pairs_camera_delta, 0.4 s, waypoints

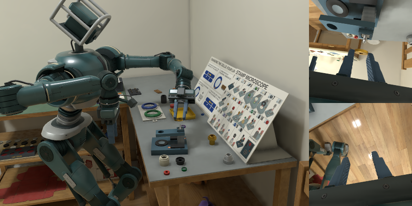R -149 121 1080, 5 94 33, -4 33 -94, 47. L 105 55 1246, -15 86 -49, 97 3 -23, 27. Base. Camera 616, -5 -94 -33

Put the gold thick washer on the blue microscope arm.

R: position x=+0 y=+0 z=+0 | L: position x=+1 y=+3 z=+0 rotation rx=+0.1 ry=-0.1 rz=-0.1 grip=-4 | base forward=+0 left=+0 turn_left=+0.0
